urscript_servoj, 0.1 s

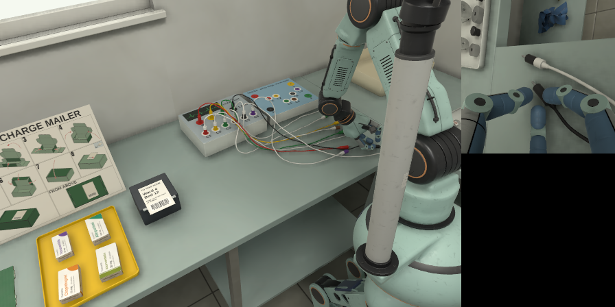R joints 7 30 130 -55 50 -15, 244 -195 29, -38 -60 -71, 37 60 -71, 14, tips 0 -15 145, 13 7 145, -13 7 145. Torso joints 269. Base. Camera -297 667 785, 67 -35 -65, -51 -86 -6
servoj([0.1202, 0.5166, 2.2724, -0.9537, 0.8791, -0.2680])
rq_move(230)
set_thumb([0.000, -0.015, 0.145])
set_index([0.013, 0.007, 0.145])
set_middle([-0.013, 0.007, 0.145])
set_torso([0.269])
set_base([0.000, 0.000, 0.0000])

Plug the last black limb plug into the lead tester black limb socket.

servoj([0.1322, 0.5467, 2.2731, -0.9876, 0.8581, -0.2357])
rq_move(255)
set_thumb([0.000, -0.007, 0.141])
set_index([0.002, 0.001, 0.139])
set_middle([-0.002, 0.001, 0.139])
